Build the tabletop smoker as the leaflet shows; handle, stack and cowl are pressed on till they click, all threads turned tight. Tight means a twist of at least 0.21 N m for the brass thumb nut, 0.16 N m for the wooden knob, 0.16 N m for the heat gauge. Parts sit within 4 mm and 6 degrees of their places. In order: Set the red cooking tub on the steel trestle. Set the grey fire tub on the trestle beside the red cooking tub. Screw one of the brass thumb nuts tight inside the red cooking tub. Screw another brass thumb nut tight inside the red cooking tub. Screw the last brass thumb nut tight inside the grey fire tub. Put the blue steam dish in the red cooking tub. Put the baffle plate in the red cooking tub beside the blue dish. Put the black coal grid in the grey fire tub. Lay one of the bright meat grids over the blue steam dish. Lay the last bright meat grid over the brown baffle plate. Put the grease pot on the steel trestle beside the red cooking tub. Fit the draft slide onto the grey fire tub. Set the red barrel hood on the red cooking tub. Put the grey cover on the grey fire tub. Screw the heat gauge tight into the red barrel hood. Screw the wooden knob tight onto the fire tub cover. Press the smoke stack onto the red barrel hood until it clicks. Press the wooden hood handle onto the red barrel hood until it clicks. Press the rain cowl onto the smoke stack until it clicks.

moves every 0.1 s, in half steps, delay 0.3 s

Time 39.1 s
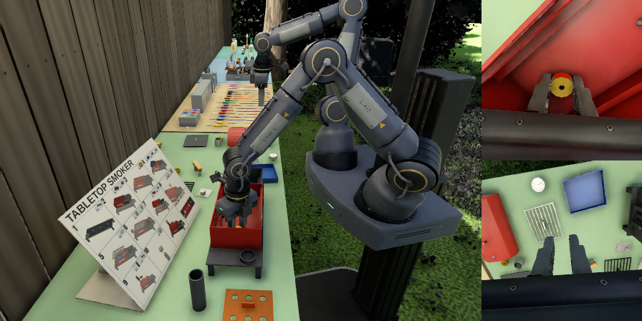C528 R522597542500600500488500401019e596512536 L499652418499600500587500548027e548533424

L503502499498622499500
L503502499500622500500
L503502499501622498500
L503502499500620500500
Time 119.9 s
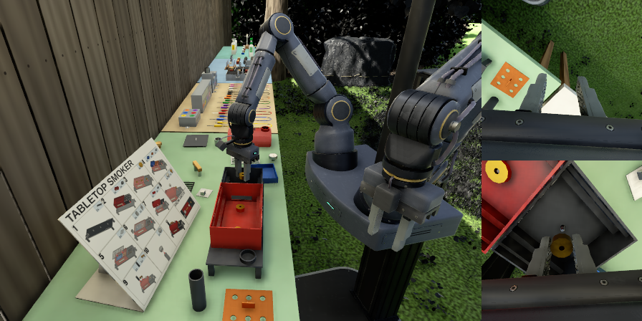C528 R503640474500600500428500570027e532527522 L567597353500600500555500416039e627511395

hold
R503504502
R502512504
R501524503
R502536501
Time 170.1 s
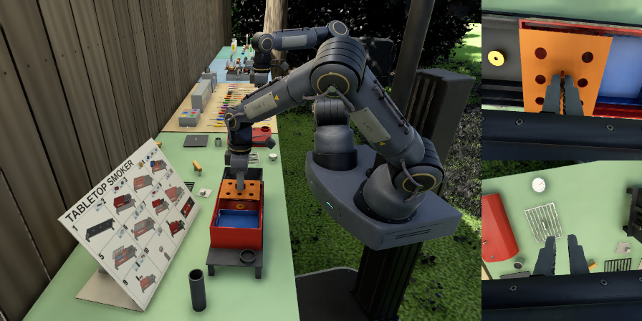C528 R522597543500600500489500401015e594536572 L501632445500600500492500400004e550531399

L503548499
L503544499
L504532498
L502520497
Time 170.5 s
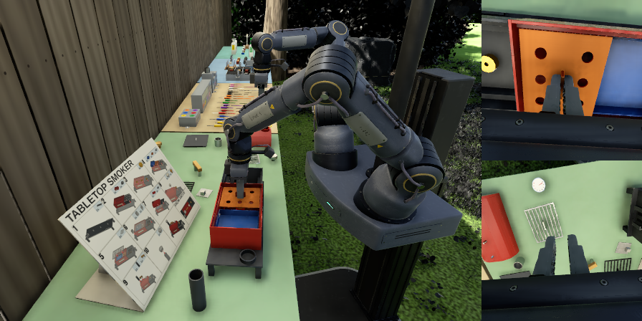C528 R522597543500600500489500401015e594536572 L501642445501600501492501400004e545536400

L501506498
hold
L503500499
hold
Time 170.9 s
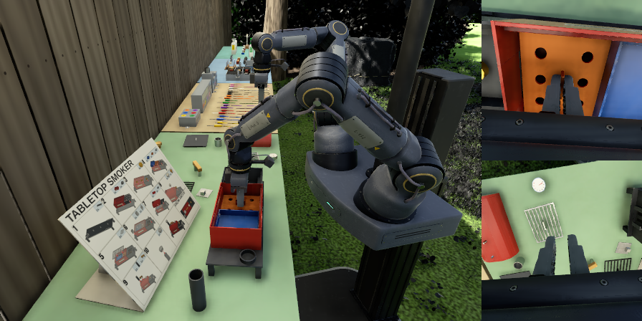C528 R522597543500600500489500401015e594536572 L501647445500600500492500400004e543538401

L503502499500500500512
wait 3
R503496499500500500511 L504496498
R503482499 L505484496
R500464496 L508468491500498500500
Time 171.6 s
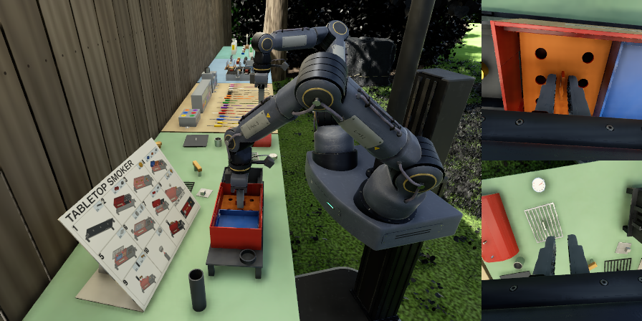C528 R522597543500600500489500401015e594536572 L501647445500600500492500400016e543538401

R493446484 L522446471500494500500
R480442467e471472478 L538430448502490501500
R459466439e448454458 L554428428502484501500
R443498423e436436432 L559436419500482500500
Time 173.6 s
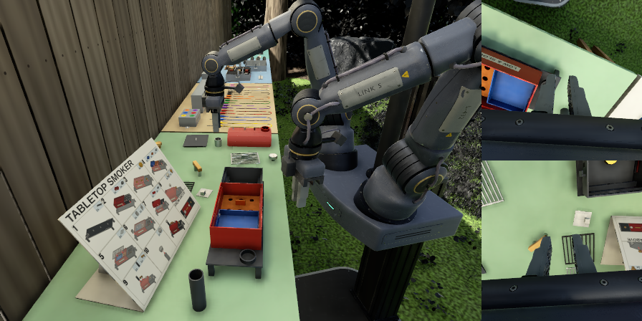C528 R474611503501600500491500400026e541521494 L540607391499600500530501405016e612512382

R400574485499498502500 L571474403498480499500
R413588486 L569476406498480499500
R434598489 L559480419498484499500
R457606493 L544486440498488499500
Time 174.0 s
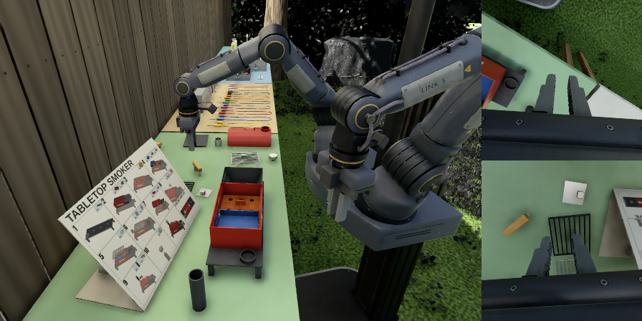C528 R454626500501600500492500400026e524535491 L553601372500600501543501410016e624512387

R476600497e466574494 L529492463498492499500
R491572499 L512496484
R498540499
R502516501
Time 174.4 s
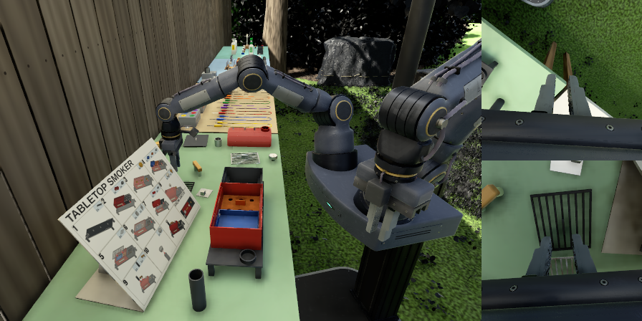C528 R439647498501600500493500400026e510556491 L566597355500600501554501416016e630512392

R502502501
hold
hold
hold
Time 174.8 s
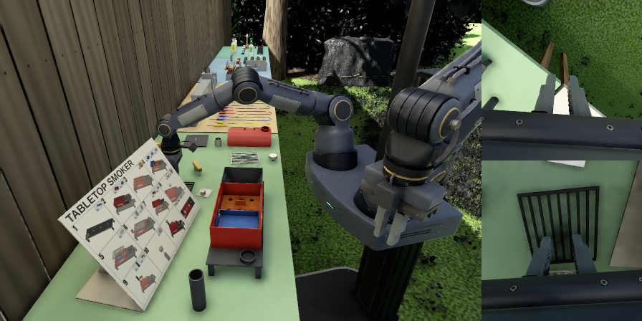C528 R438659498501600500493500400026e507563490 L567597353500600500555500417016e630512393

hold
R502496501 L502500504
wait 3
R504514500
R504530500
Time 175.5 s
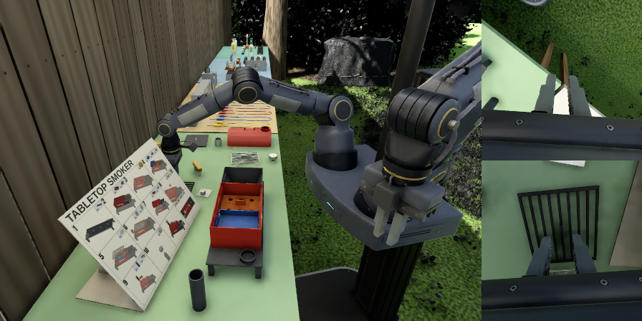C528 R438658498500600500493500400026e507563490 L567597353500600500555500416016e630512392

R503538502
R502532501
R502520501
hold
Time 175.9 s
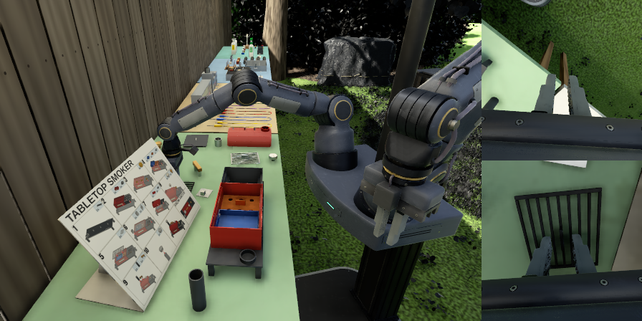C528 R438664498500600500493500400026e506566490 L567597353500600500555500416016e630512392

hold
R502498501499498502474
hold
R503498499500500500500
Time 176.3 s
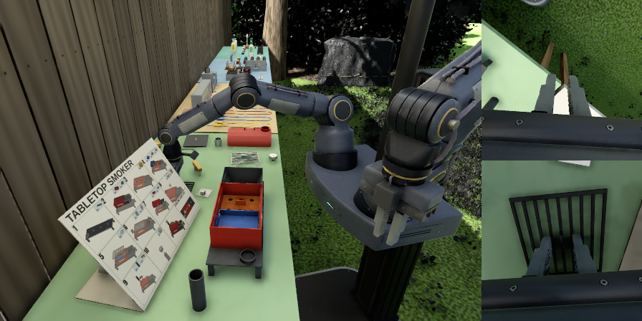C528 R438667498500600500493500400026e505568491 L567597353500600500555500416016e630512393

hold
hold
hold
hold
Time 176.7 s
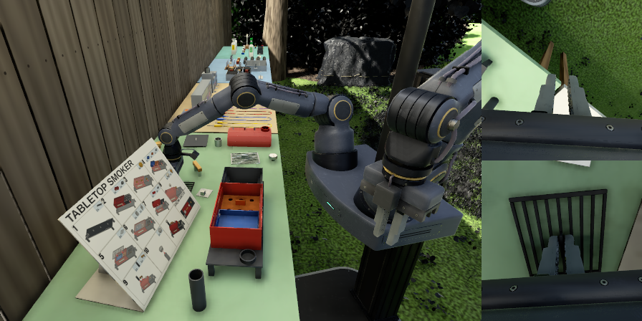C528 R438666497500600500494500400003e505567491 L567597353500600500555500416016e630512393

R502488501
R502474501
R502454501
R501444503
R502448501
R502464501
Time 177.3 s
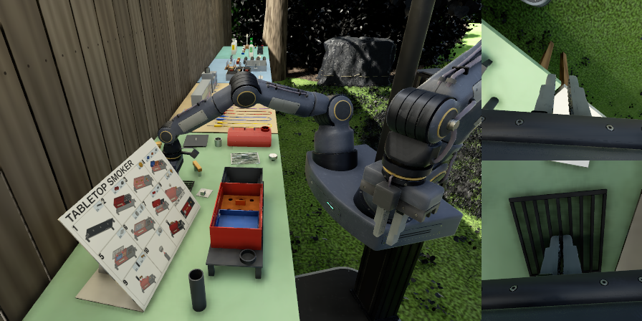C528 R438664497500600500494500400003e506566490 L567597353500600500555500416016e630512393

R502482501
hold
hold
hold
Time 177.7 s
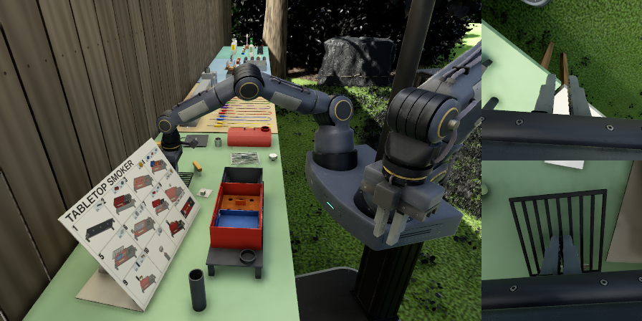C528 R438654498500600500494500400003e508560491 L567597353500600500555500416016e630512393

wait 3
R502484501
R502462501
R502428501
R502402501
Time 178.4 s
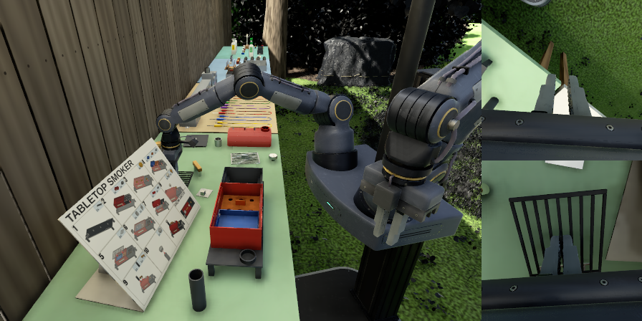C528 R438653498500600500494500400003e508559491 L567597353500600500555500416016e630512393

R502384501e523458500
R502376501
R505380499
R513396498
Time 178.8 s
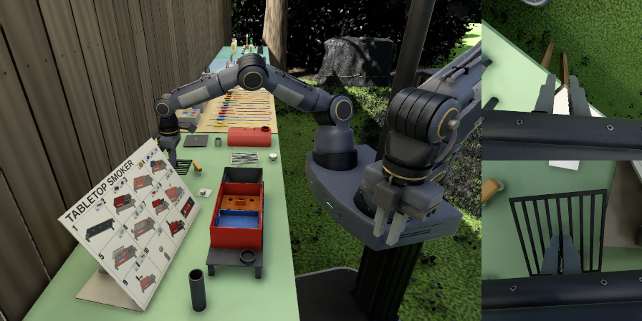C528 R438637498500600500493500400003e511553492 L567597353500600500555500416016e630512393

R539422488
R572452477
R599476466
R614492460
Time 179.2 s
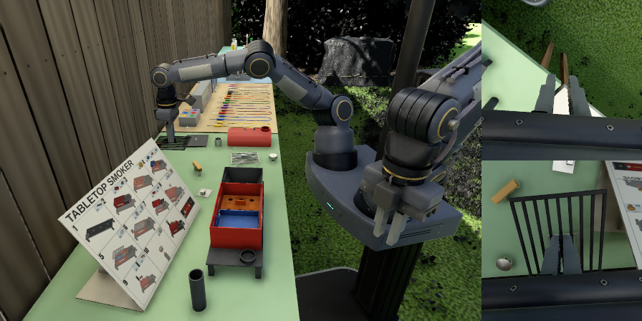C528 R442612496500600500493500400003e519540492 L567597353500600500555500416016e630512393

R622498458e595432481
R621498460501502498500
R621498460
R620500462
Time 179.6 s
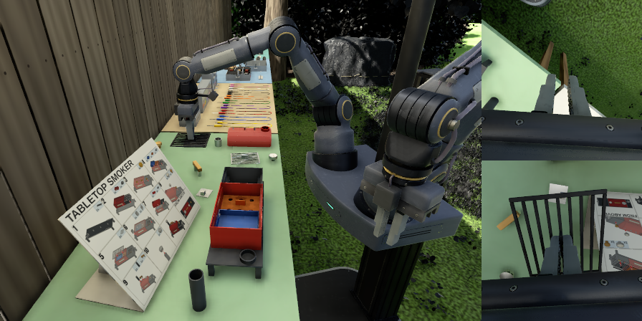C528 R462609489499600500494500400003e534527489 L567597353500600500555500416016e630512393

R616500461
R605506467
R581530473 L501498503
R551560484e509504480
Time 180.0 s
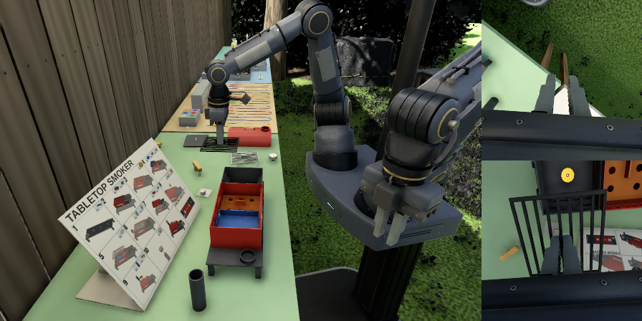C528 R490609479500600500493500400003e559513490 L567597353500600500555500416016e630512392

R528586491e477516463
R510594499498500499500e453524461
R502576501
R501546503
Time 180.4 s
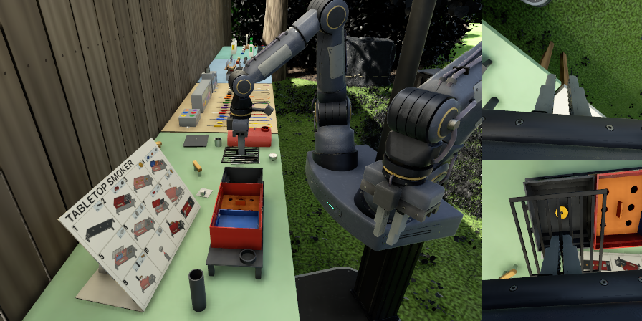C528 R503619475500600500493500400003e564512489 L567597353500600500555500417016e630512392

R501518503
R502502501
hold
hold
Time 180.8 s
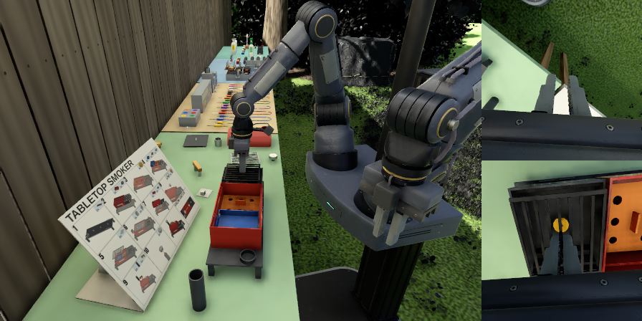C528 R503633475501600500493500400003e555517483 L567597353500600500555500416016e630512392

R501508503
R502520504502500501500
R502532504
R502540501
R502538501
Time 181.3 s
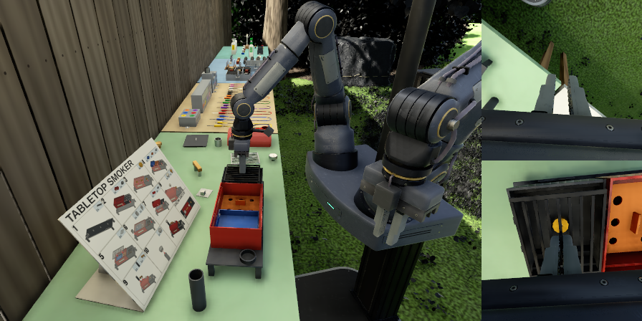C528 R503634474501600500493500400003e554517482 L567597353500600500555500416016e630512392

R501530503
R501520503
R503516502
R502508501
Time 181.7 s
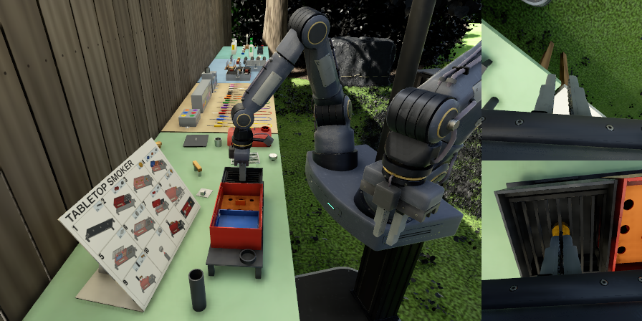C528 R503643474500600501493501400003e549521479 L567597353500600500555500416016e630512392

hold
hold
R501500503500500500512
hold
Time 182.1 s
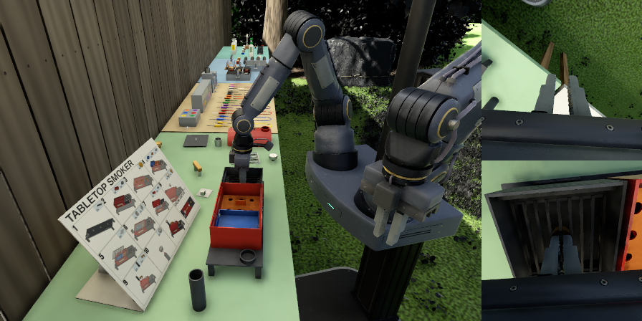C528 R503646475500600500493500400003e546522478 L567597353500600500555500416016e630512392

hold
hold
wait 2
R502490501
R502472501
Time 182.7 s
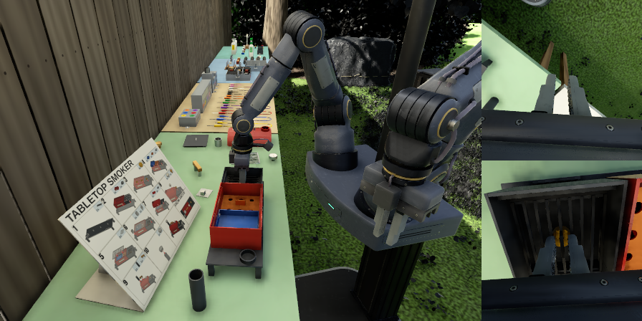C528 R503646475500600500493500400015e546522478 L567597353500600500555500416016e630512392

R502442501500500500511
R502408501
R502384501
R503374502e574462544
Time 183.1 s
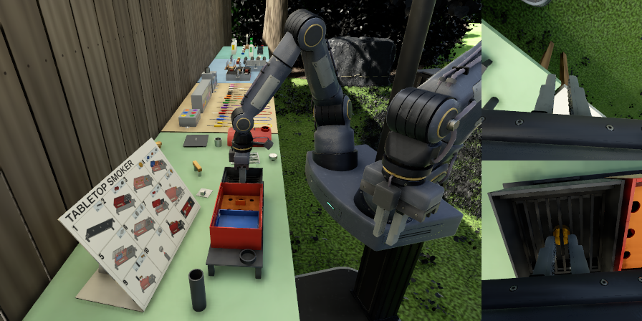C528 R503642475500600500493500400015e551519480 L567597353500600500555500416016e630512392

R487390506501488503500e552474542
R462420513502466508500e517488538
R432452520504440514500e484498530
R407480524508418518500
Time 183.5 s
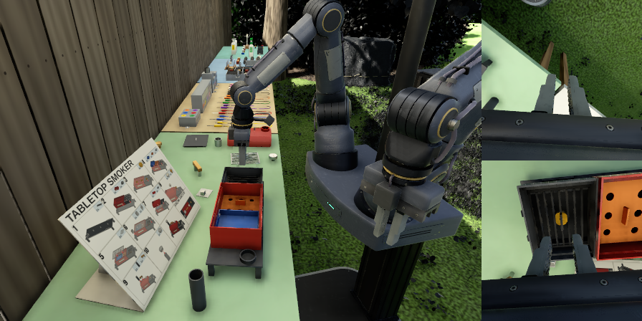C528 R503618474500600500494500400026e565511490 L567597353500600500555500416016e630512392

R389494530513404522500
R387498531517400522500
R385498530522398522500
R385498530526400522500
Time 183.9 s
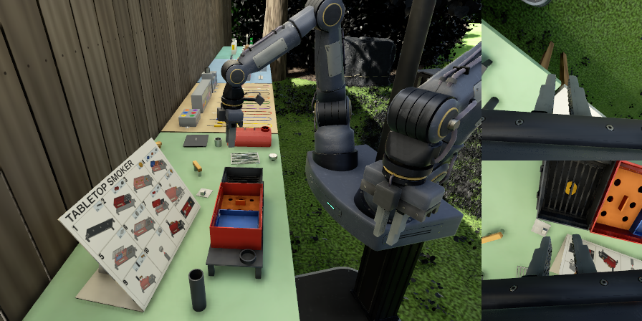C528 R487609479488599501541506409026e558512496 L567597353500600500555500416016e630512392

R385496530529402522500
R385496530533402522500e442530515
R385496530538402522500
R389498527542406523500
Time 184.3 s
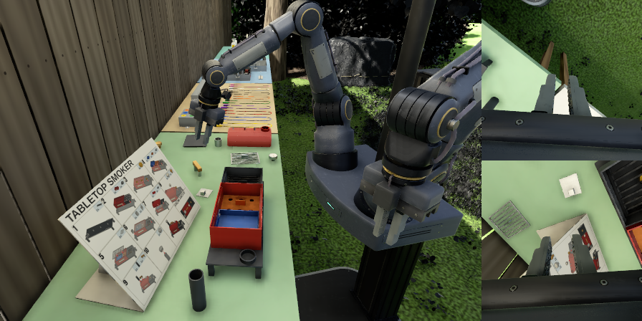C528 R464609484473596503586525455026e548516499 L567597353500600500555500416016e630512392

R385496530547406523500
R386496528551410521500
R388496529553414520500
R389496527557416522500
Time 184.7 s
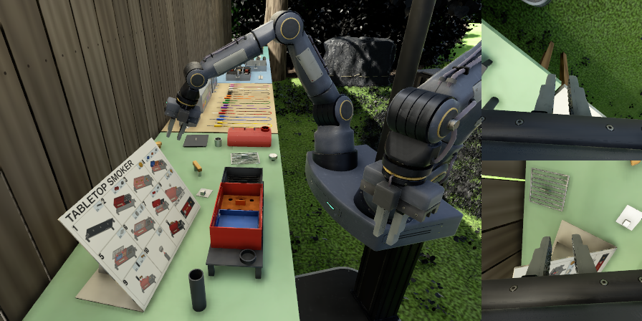C528 R436608492454589504582540541026e532525505 L567597353500600500555500416016e630512393

R399504526555426521500
R418520521548442517500
R444552513533460510500
R472592504518478506500
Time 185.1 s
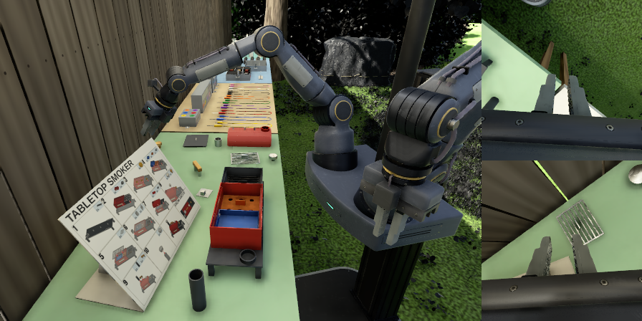C528 R412607498440580505534520592026e519537510 L567597353500600500555500416016e630512393

R490620501507490504500
R498628499
R503630499e466566471
R502624501
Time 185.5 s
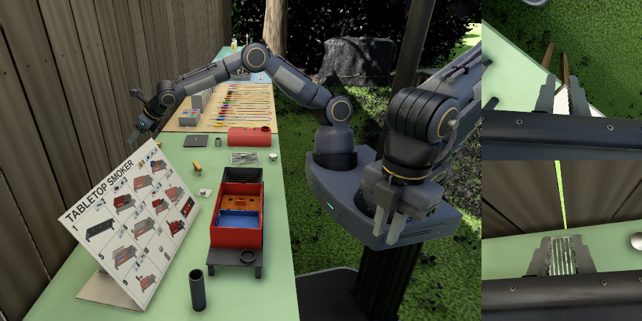C528 R401622501434575505508500600026e511550510 L567597353500600500555500416016e630512393

R501600498
R502566501
R503536502
R503514502
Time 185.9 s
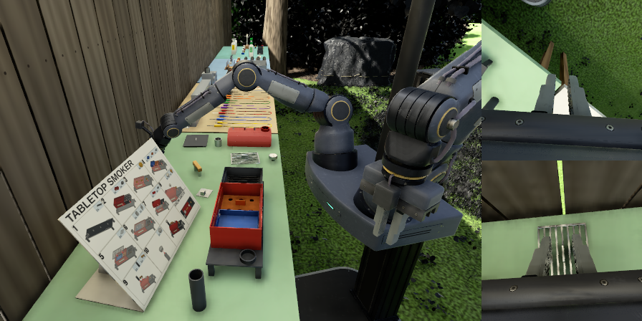C528 R401647500433574505507500600026e506561505 L567597353500600500555500416016e630512393

hold
hold
hold
hold
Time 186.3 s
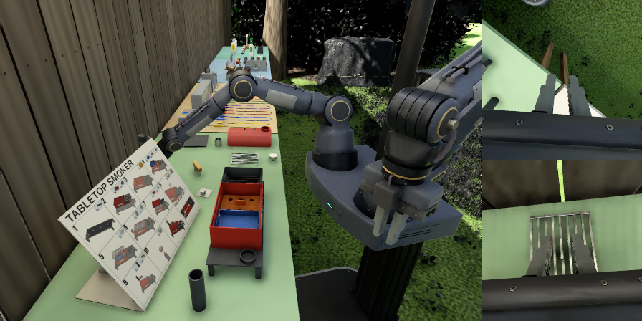C528 R401657501433574505507500600026e503567504 L567597353500600500555500416016e630512393

hold
R501496498
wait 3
R502514501
R503530499
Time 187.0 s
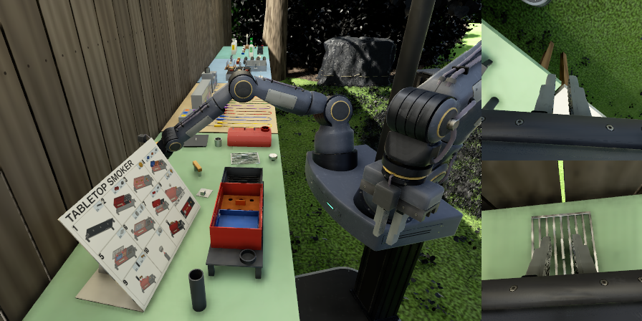C528 R401657500433574505507500600026e504567504 L567597353500600500555500416016e630512393

R503538499
R502532501500500500500
R502518501
R502504501
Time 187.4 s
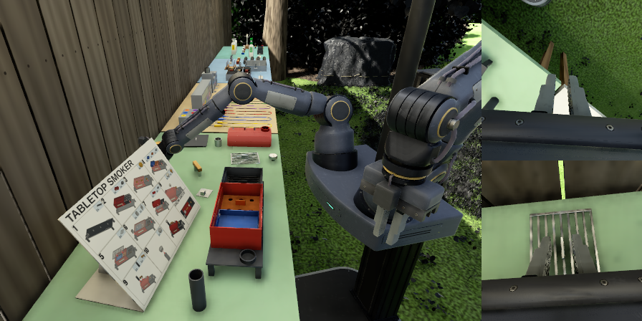C528 R401660500433574505507500600026e503569503 L567597353500600500555500416016e630512393

hold
R503498502500500500474
R502498501
hold
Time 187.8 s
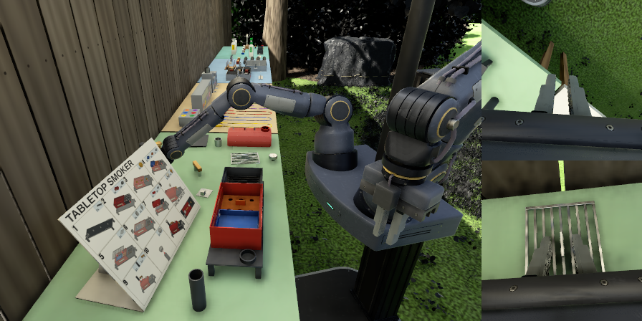C528 R401665500433574505507500600026e502573503 L567597353500600500555500416016e630512393

hold
hold
hold
R502496501
R502488501
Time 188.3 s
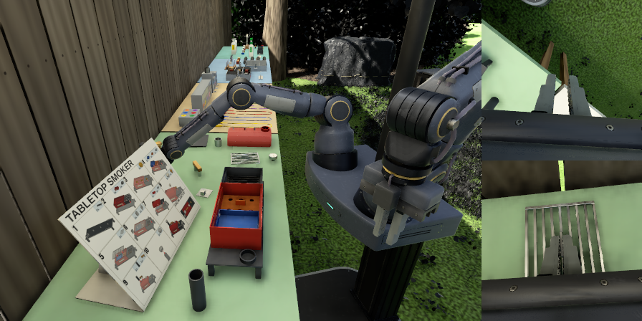C528 R401665500433574505507500600003e502573503 L567597353500600500555500416016e630512393

R502474501
R503454499
R503442499
R503448499
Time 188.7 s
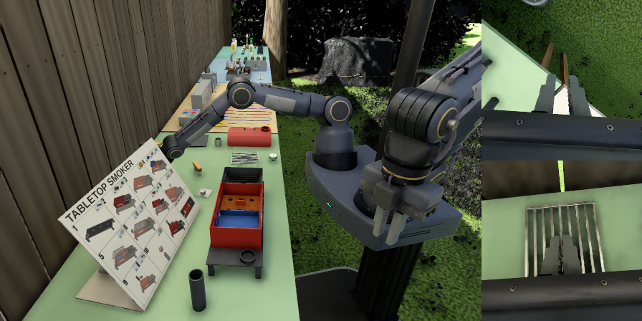C528 R401664500433575505507500600003e502572503 L567597353500600500555500416016e630512393

R502466501
R499482502
hold
R502496501
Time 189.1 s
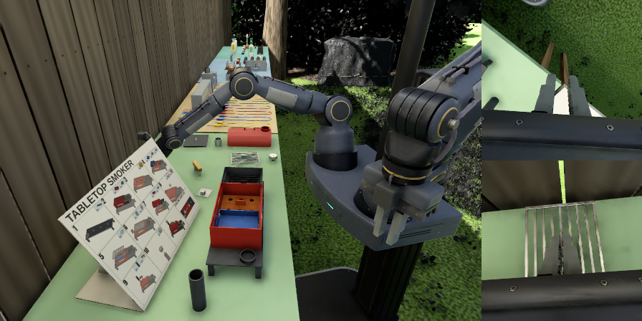C528 R401653500433574505507500600003e504564505 L567597353500600500555500416016e630512393

hold
R502494501
R502480501
R502458501
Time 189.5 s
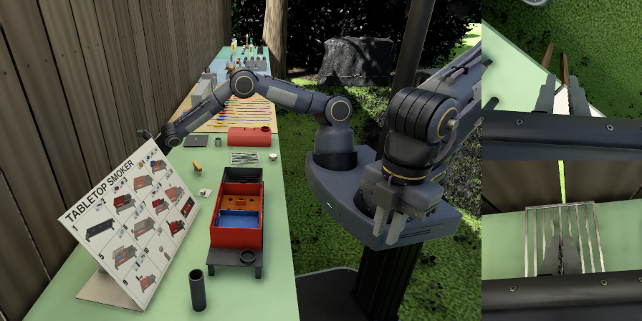C528 R401652500433574505507500600003e504564505 L567597353500600500555500416016e630512393

R503424499
R504396500
R503376499
R502368501e530444513
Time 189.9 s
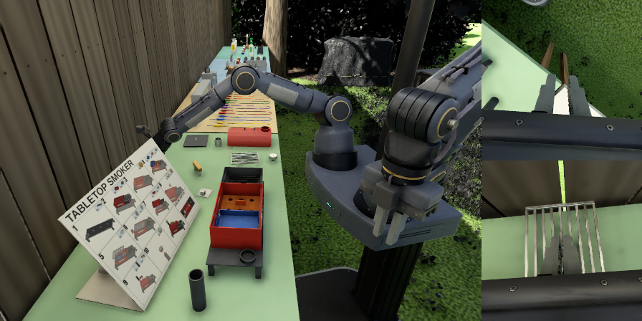C528 R401646500433574505507500600003e505561506 L567597353500600500555500416016e630512393

R502362501
R502362501
R503368499
R503368499
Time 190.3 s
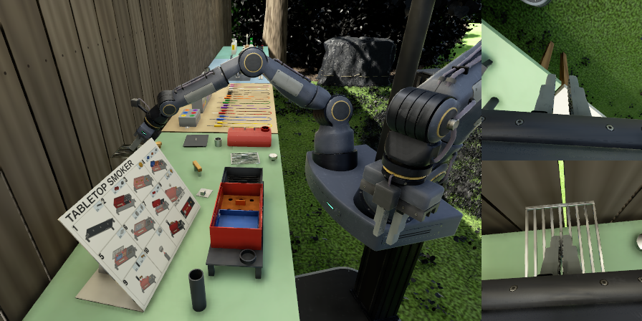C528 R401619500433574505507500600003e511548509 L567597353500600500555500416016e630512393

R509384493
R521406484
R549440459
R579468437
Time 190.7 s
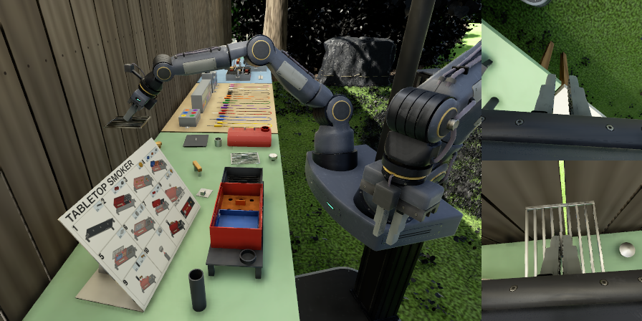C528 R401591500434575505507500600003e517540511 L567597353500600500555500416016e630512393

R598484421
R604494418
R604500418
R602500418
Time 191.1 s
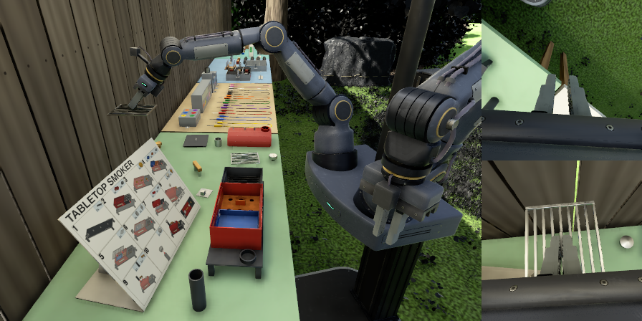C528 R414580489433574505507500600003e526530509 L567597353500600500555500416016e630512393

R603500417e562466469
R604500415
R606498414
R602498418
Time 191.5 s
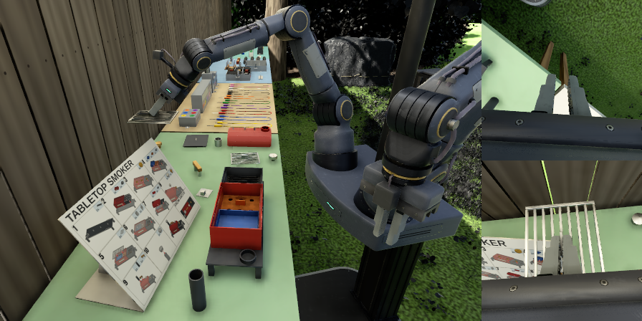C528 R438580469433574505507500600003e545517503 L567597353500600500555500416016e630512392

R603500417
R602500418
R603498417
R605498416
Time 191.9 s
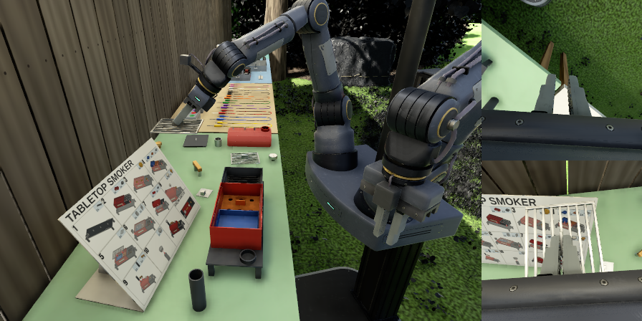C528 R458580452433574505507500600003e553514498 L567597353500600500555500416016e630512392

R605500416500500500500
R598502421e538502455
R585512431
R568530447
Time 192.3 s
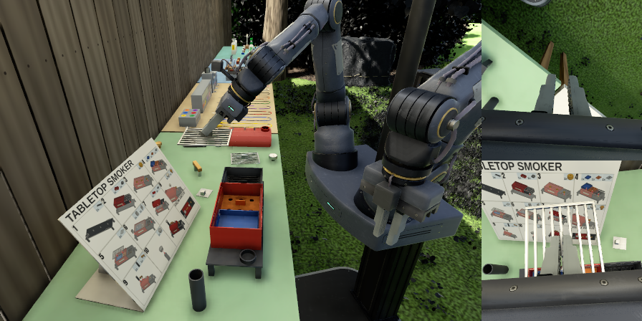C528 R480580433433574505507500600003e562512492 L567597353500600500555500416016e630512392

R541570471500500500500
R519606488
R505626499
R503630502
